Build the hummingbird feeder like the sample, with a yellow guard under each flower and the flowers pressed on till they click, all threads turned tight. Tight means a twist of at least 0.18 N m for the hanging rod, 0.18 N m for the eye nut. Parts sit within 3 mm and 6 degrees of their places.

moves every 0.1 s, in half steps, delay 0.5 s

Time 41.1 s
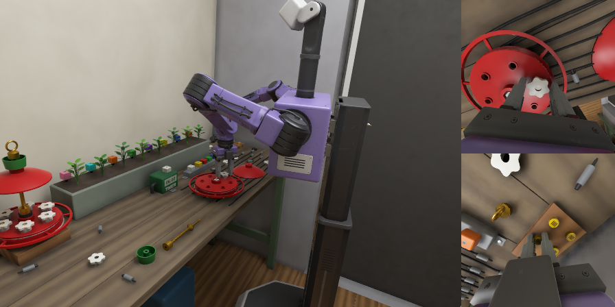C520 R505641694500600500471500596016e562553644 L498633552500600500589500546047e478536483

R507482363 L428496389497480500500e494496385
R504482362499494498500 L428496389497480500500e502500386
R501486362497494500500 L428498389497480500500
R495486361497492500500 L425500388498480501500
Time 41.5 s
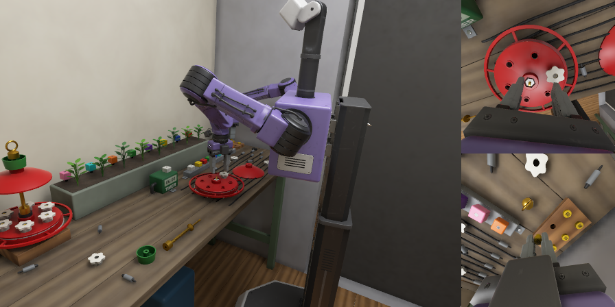C520 R507631682500600501468499595016e576549645 L491626541500600501586500551054e477530472

R491488362497492500500 L427502387498482501500
R490490361499492498500 L427502387498482501500
R488492362499494498500 L427504387500482500500e529524398
R485492361499494498500e445438498 L425506388500480500500e531530404
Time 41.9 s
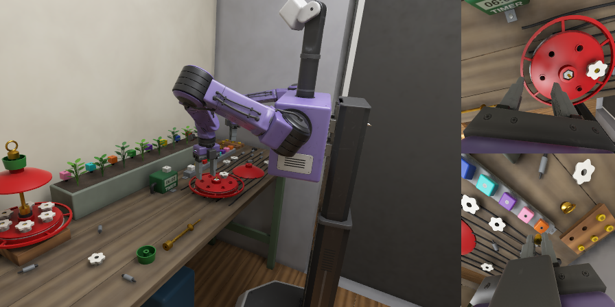C520 R508628658500600501464499593016e588554645 L479625522500600500579499561054e475529452

R483494361497494500500 L427508387498480501500e535534412
R478496362497492500500 L428508389497480500500
R477496363497492500500 L426506390497482500500
R474496363497492500500 L425508388498482501500
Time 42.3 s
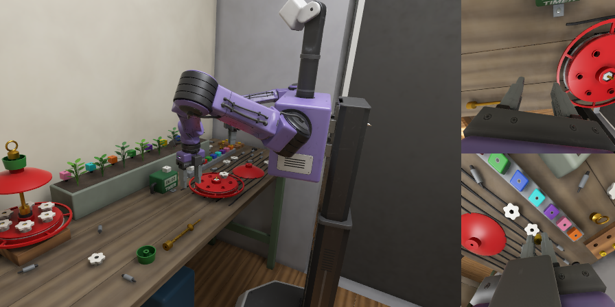C520 R506625635500600501460499592016e589554645 L466625503500600500572500570054e479530432

R471498363498494501500e386440455 L425508388498480501500
R468502362497494500500e382452447 L427510387498480501500
R467502364497494500500e382462437 L428510389500480500500
R461504366497492500500e382470427 L429512390498482501500
